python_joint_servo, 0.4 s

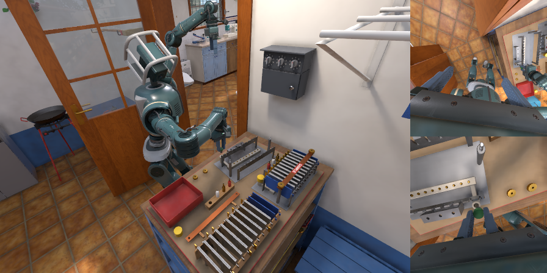R joints 110 70 -111 130 -85 86 -58, 337 -271 1026, -2 -2 -100, -89 -45 2, 23. L joints 160 9 -135 54 -23 115 -148, 396 132 1448, 0 0 -100, 0 -100 0, 110. Torso joints 450. Base. Camera 193 -1086 1683, 7 82 -57, 99 -14 -9
right.servo_j([1.926, 1.219, -1.931, 2.275, -1.491, 1.496, -1.008])
right.gripper.move(0.023)
left.servo_j([2.793, 0.160, -2.348, 0.950, -0.397, 2.015, -2.580])
left.gripper.move(0.110)
torso.move(0.450)
base.move(0.000, 0.000, 0.000)

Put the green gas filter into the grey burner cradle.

right.servo_j([1.852, 1.187, -1.962, 2.266, -1.570, 1.420, -0.967])
right.gripper.move(0.018)
